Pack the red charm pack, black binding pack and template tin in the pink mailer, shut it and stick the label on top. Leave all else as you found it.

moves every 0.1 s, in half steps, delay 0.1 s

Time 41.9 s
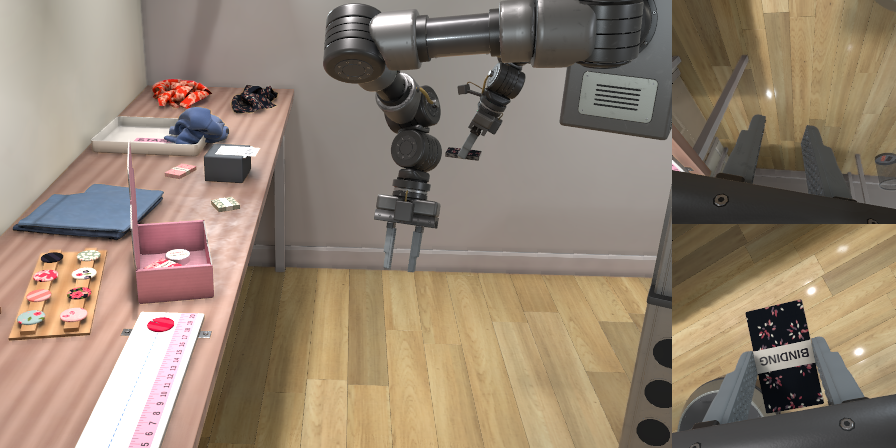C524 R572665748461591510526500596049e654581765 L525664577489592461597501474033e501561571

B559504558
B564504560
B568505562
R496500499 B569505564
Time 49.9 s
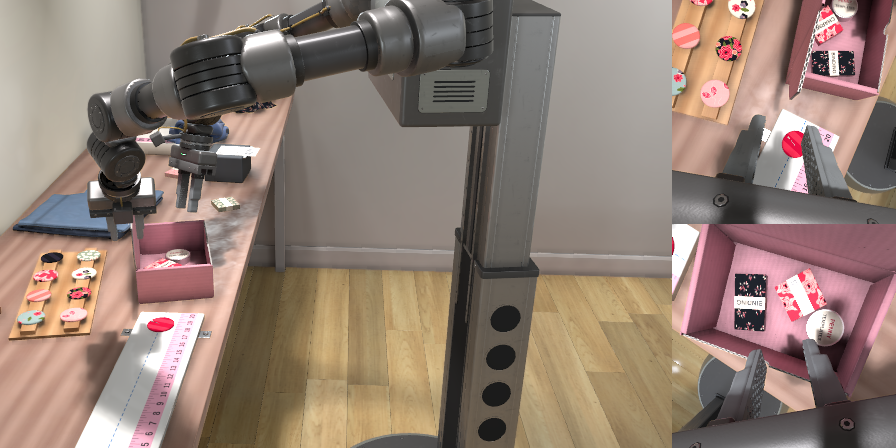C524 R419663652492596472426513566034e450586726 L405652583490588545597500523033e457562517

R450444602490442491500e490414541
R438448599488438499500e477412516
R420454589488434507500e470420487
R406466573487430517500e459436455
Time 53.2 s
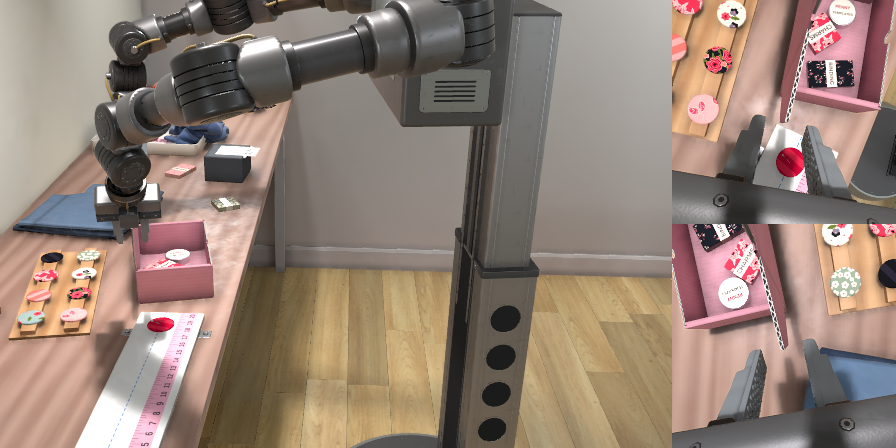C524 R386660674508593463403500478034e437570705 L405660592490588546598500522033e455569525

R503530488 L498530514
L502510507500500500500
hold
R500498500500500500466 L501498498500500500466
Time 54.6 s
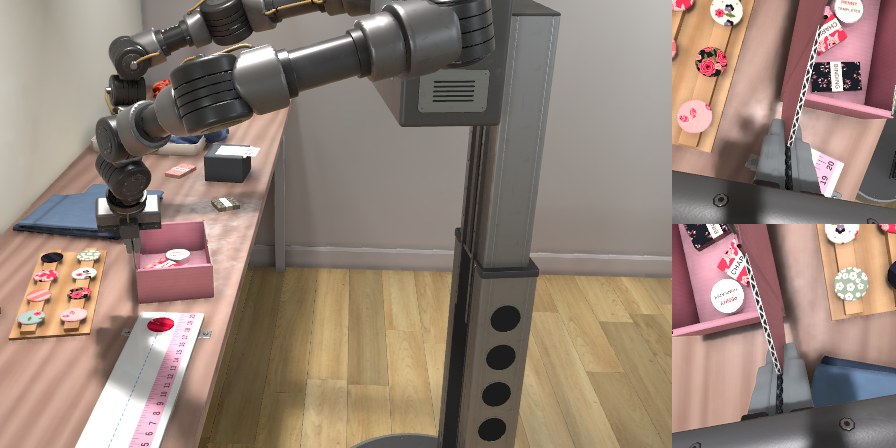C524 R386664672509593463403500478002e437573703 L404664594490588546598500522002e455571529

R499498502
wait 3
R512502501499514504500 L510502501499486504500
R522502504497526510500 L520502504499472510500
R527500506494534513500 L526502510498466514500e518512457
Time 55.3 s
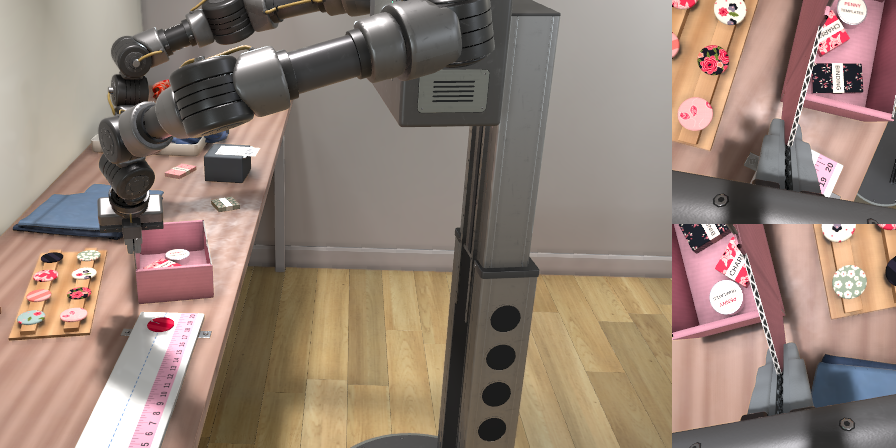C524 R388664673503593463401497486002e441574714 L406664594483588544595503530002e456572525

R527502506492536512500 L526502510501464513500e516516467
R524502503490536512500 L522504510501464513500
R523504498490536512500 L521504508502464513500
R524504496488536511500 L522506510502466513500
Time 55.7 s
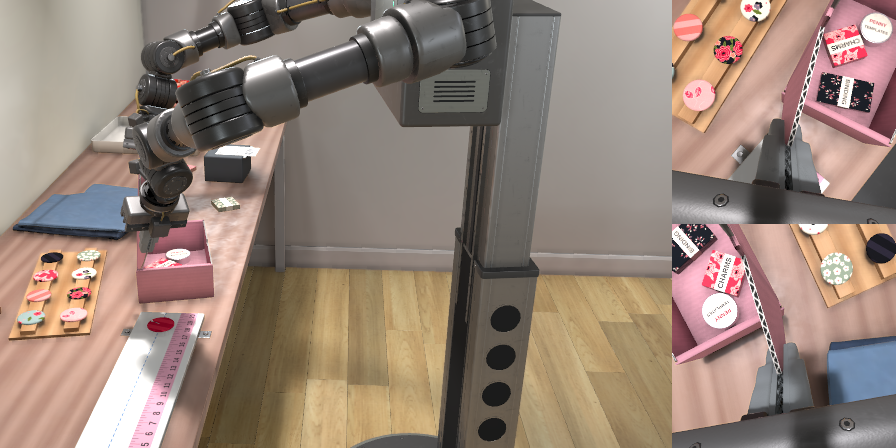C524 R393665673485591461401488511002e451580732 L410665596465586537584512553002e459576520

R526506497488534511500 L522506510504466514500
R526506497488534511500 L521506514504466514500
R524506496488534511500 L519508514504466514500
R523508494487534511500 L518510516506466514500e508536517
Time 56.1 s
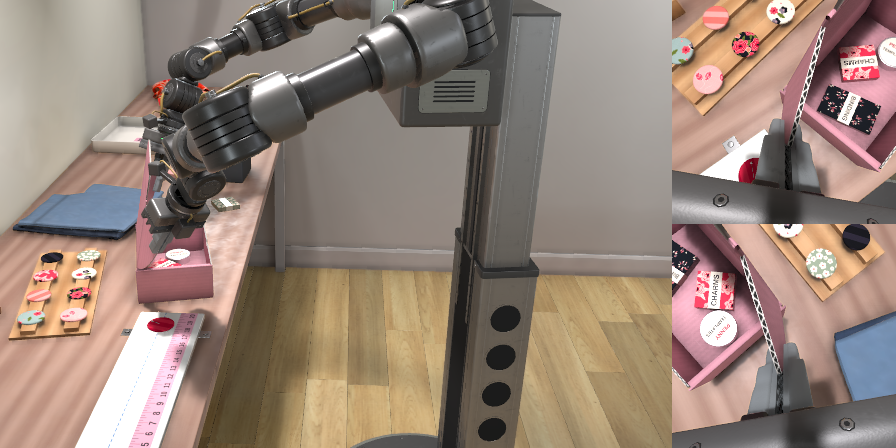C524 R398666673468587461408482535002e461585741 L415666598449581528568518571002e462583520

R523510492487534511500 L516510515506466514500
R522510490487534511500 L516510517506466514500
R521510492485532510500 L516510517508468515500
R520510489485532510500 L516512517508468515500
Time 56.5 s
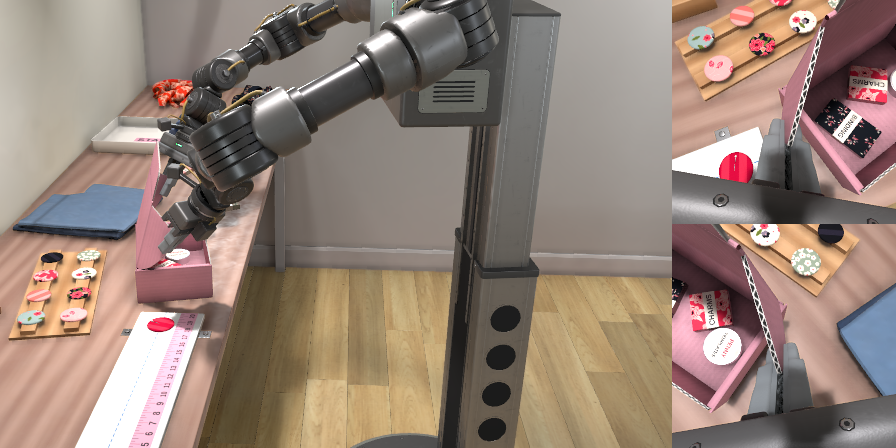C524 R402668671453580464421480558002e469591746 L418667601435574517546521586002e464592525

R520510489485532510500 L513512518509468513500
R518508488486532506500e524526503 L510510517511466512500
R514506487485532502500e516522496 L508508517512468508500
R511504484486532498500 L504506516512468503500
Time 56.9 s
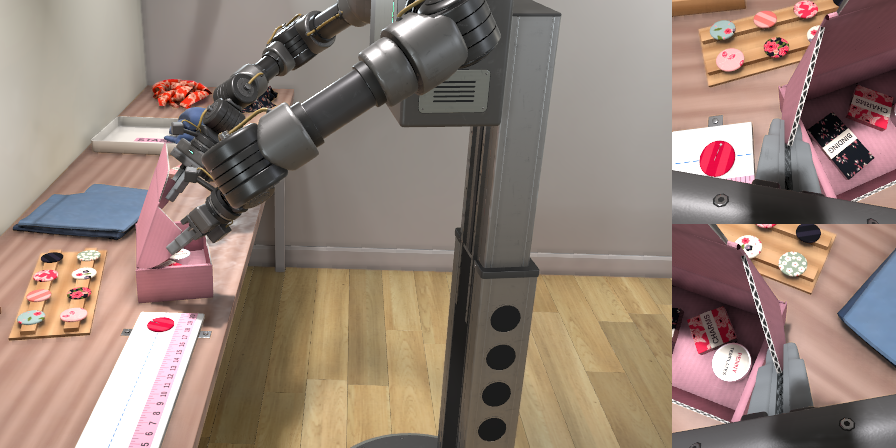C524 R405669669442575468437483576002e474597747 L420669605426567506523517596002e466600532

R509504484488532499500 L501506517512468501500
R509502484488532499500 L501504517512468501500
R509502484486532498500 L501502517512468503500
R507500483486532498500 L499502518512468503500
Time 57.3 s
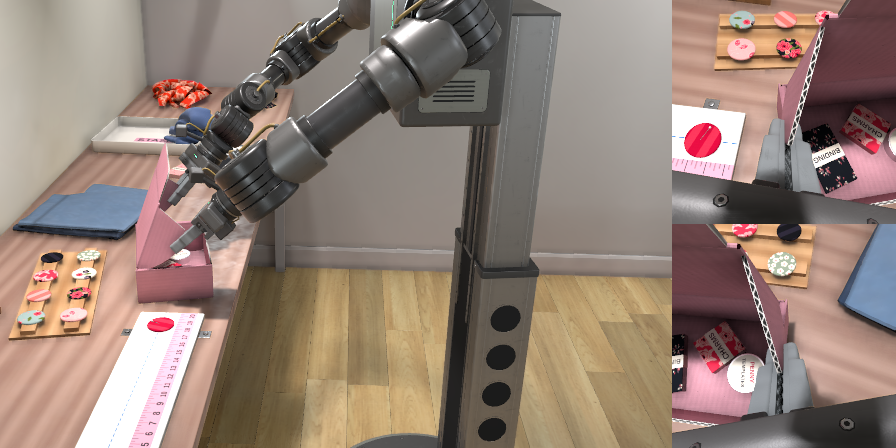C524 R407670666437574476456491589002e475602744 L420670608425566494501509600002e470608539

R507502483488532499500 L497502518513468504500
R505500483488532499500 L497502518513468504500
R505502483488530499500e499524475 L498502516512470503500
R506508487489520509500e504518487 L502508513505482512500
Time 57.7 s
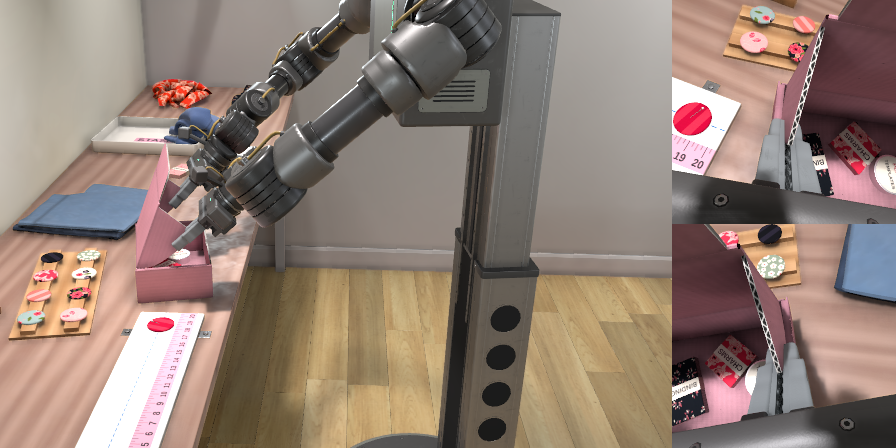C524 R408670663433573484477500597002e476608739 L420670611426565483478500598002e473613547

R508514494492508521500 L507516506498494522500
R510520503494498527500 L510520503494502527500
R509520507496494528500 L508520500492506529500
R507514506499496518500 L504514499493504519500
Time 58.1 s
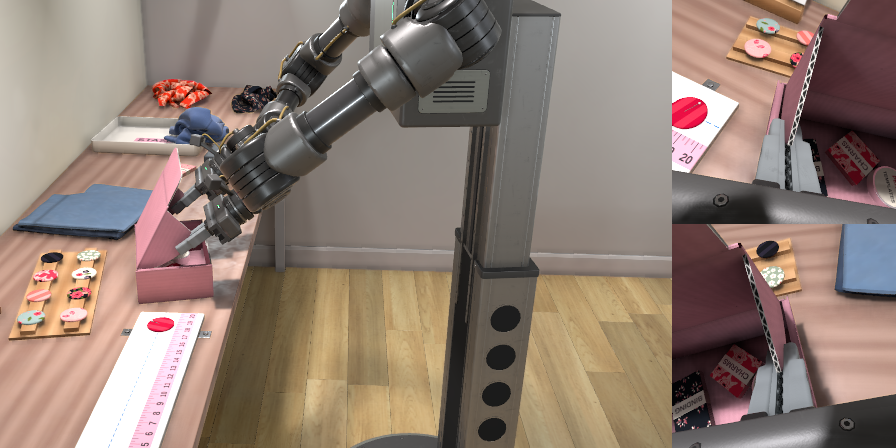C524 R410674663422560482479502598002e480612738 L422674612417552480476499597002e468607555

L502504499497502510500
R498500499502500501500 L501500498
hold
R500500500
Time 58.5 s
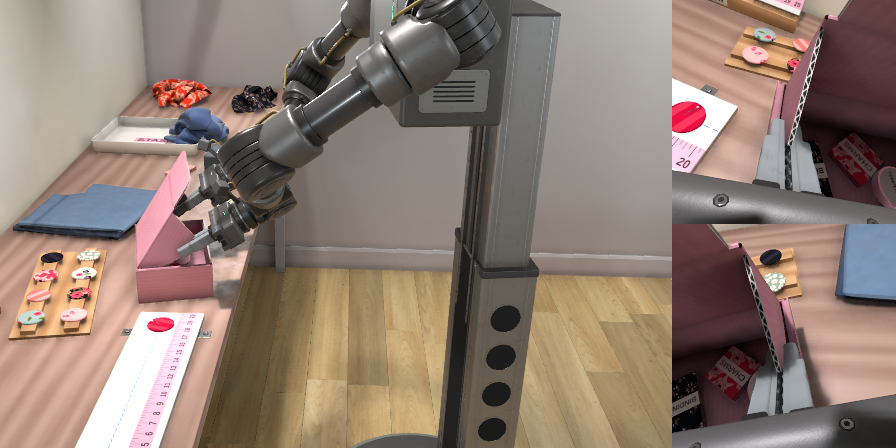C524 R410675663420557481478501597002e481613737 L422674612415549480477500597002e467606557

hold
R500500500500500500540
R500500500500500500540
R500500500500502500540
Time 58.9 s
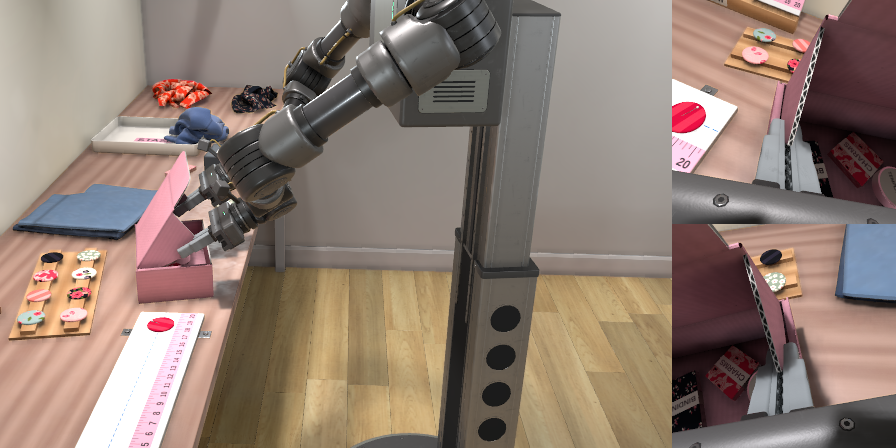C524 R410675663420557481478501597002e481613737 L422674612415549480477500597002e467606557

R500500500501502498540
R501500498501500498528
R500498500
hold
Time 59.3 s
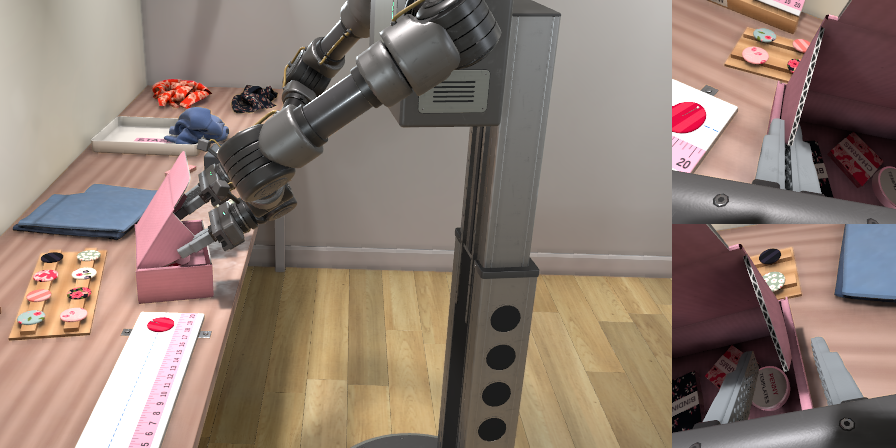C524 R410675663420558482478501598049e481613737 L422674612415549480477500597002e467606557

hold
R512490501
R538472507498502499500
R554458515498500499500e520486531
R549452526500490500500e516460552
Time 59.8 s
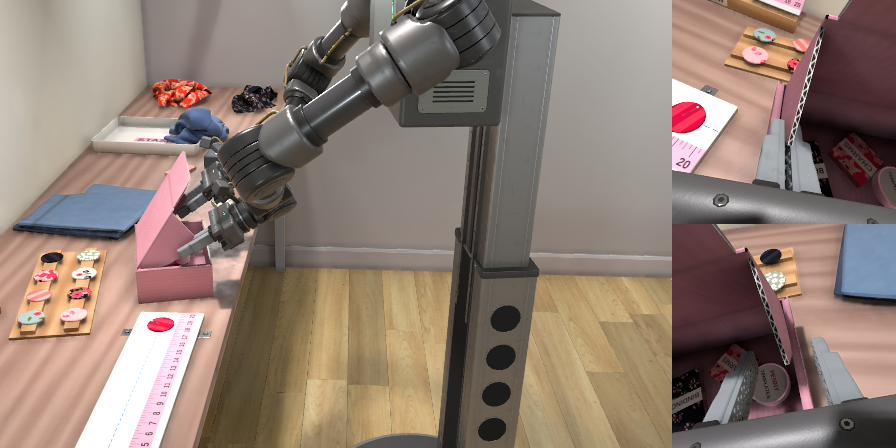C524 R415671664421558482479502598049e483612741 L422674612415549480477500597002e467606557

R529452537504478499500
R508454544505468497500
R497454547505462497500
R494454544506458495500
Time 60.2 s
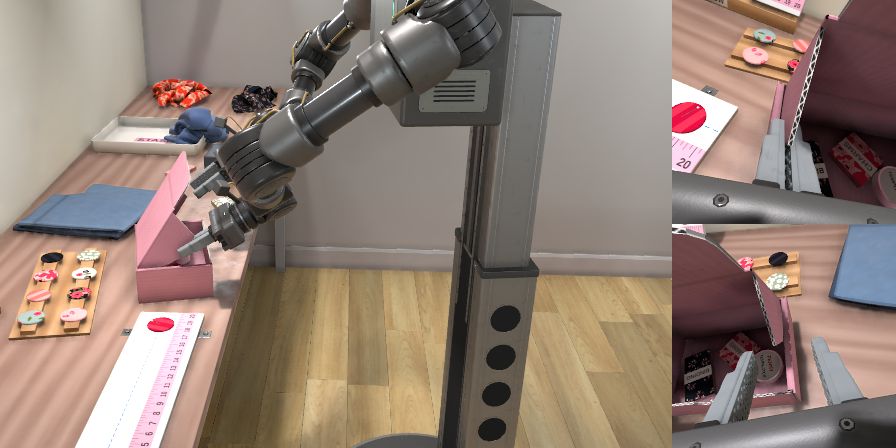C524 R420661672425559471463499593049e485596755 L422674612415549480477500597002e467606557

R490454537507458496500
R484454527507458496500
R477452516507458496500
R470452504506460493500
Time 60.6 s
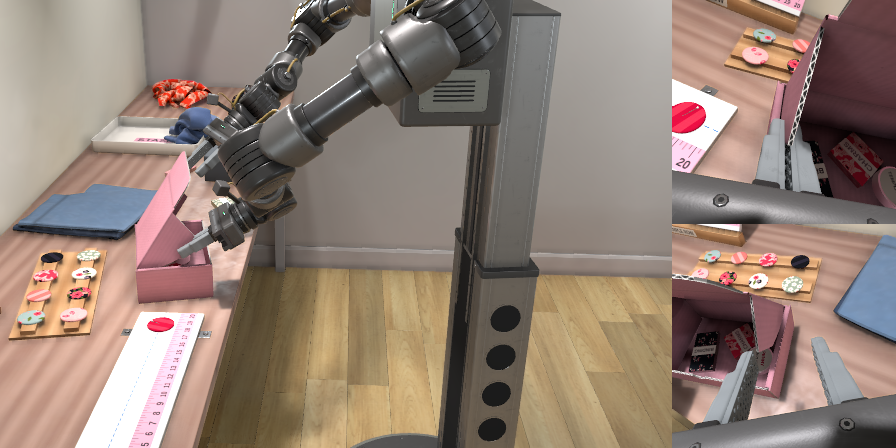C524 R417652678437562453438496578049e485579764 L422674612415548480477500597002e467606557

R465452492506460493500
R463452483507460496500
R465456469507458496500
R469462456507458496500e437476465
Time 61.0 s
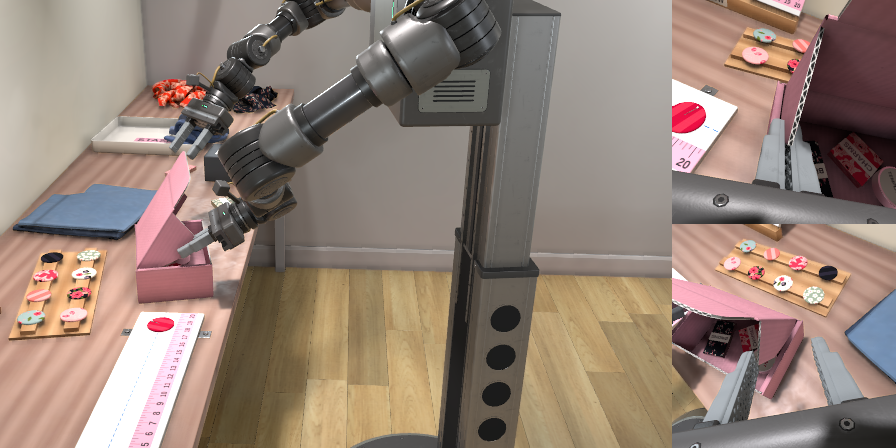C524 R410642676454566441419495558049e478572762 L422674612415549480477500597002e467606557

R478470440507454496500
R486480425510446495500
R496488412510442495500
R503494401510440495500
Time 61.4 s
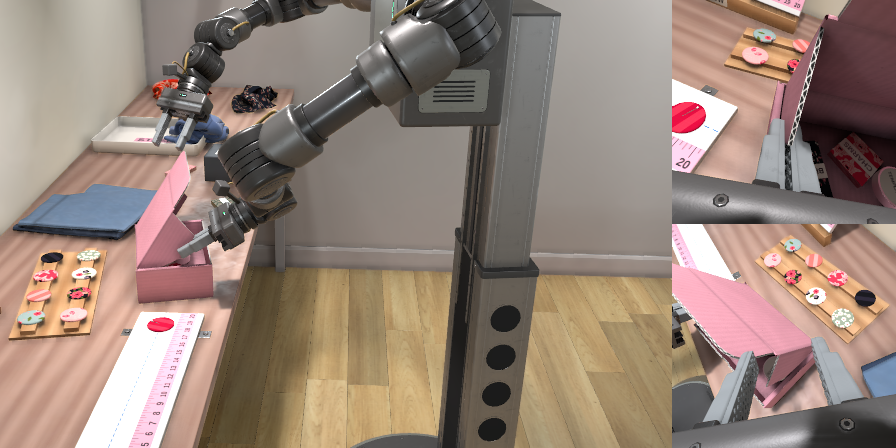C524 R406637664479571433404496526049e462569750 L422674612415549480477500597002e467606557

R509500395510440495500
R511500391510438495500e404474370
R515504411509450496500
R522506452
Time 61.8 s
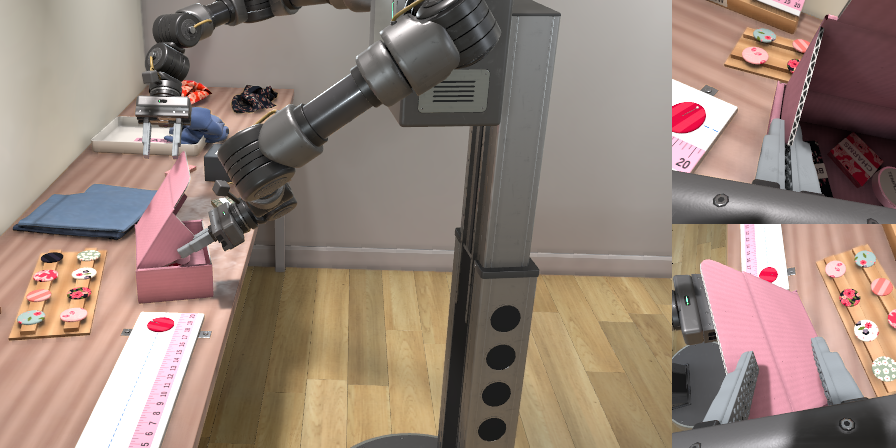C524 R408637643510575435401499484049e444565727 L422674612415549480477500597002e467606557

R533518493502492499500
R540526514
R535536514
R529546508
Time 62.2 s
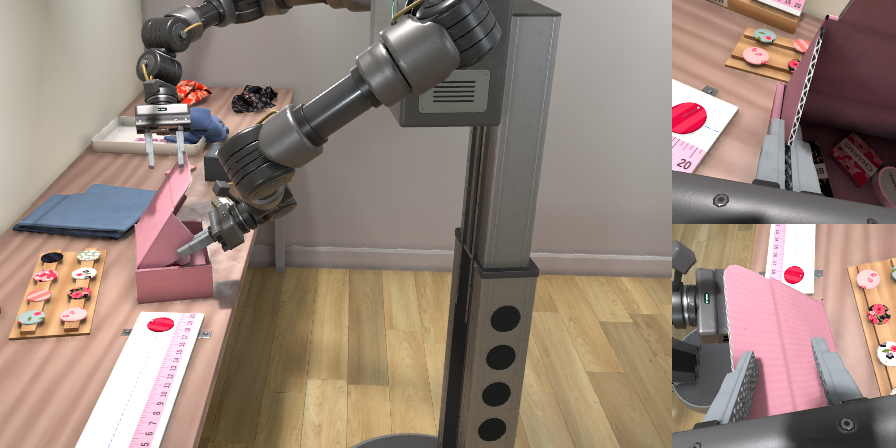C524 R414641640515576437403500477048e445568728 L422674612415548480478500597002e467606557

R518552503
R504554499
R492550500
R484542498
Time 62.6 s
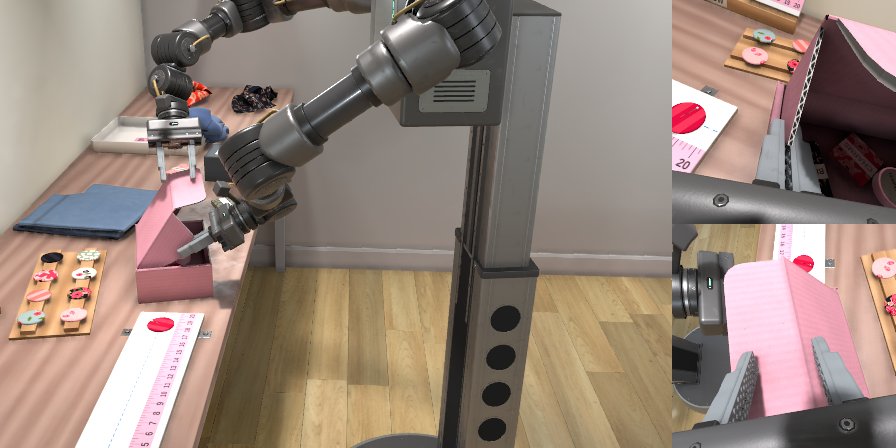C524 R417650641516576437403501477049e446573727 L422674612415549480477500597002e467606557

R480536496
R478530496
R481528494
R483524495
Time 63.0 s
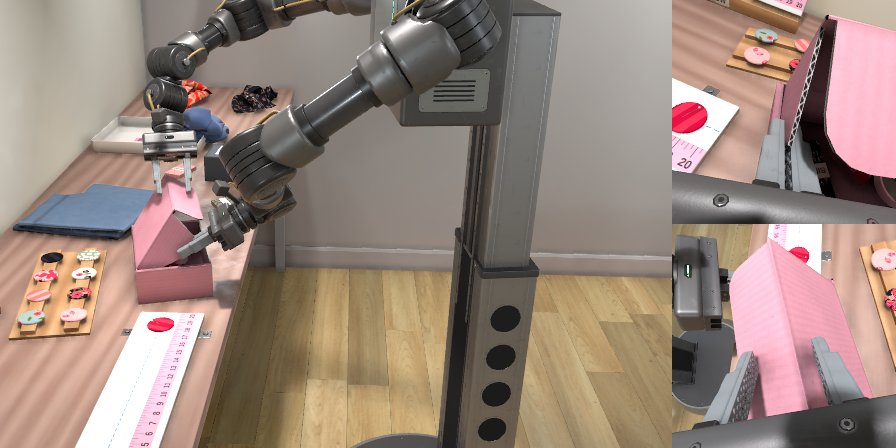C524 R414656640516576437403501477049e445576723 L422674612415549479477501597002e468607557

R488518497
R494512498
hold
R498504499499502502497
